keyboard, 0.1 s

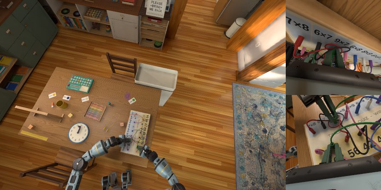R -1 1357 -84, -65 69 33, 45 0 89, 12. L -96 1351 -15, 67 74 4, -7 0 100, 12. Base. Camera 1417, 3 94 34, 100 -4 0

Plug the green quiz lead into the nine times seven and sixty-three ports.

R> x12 L> x12
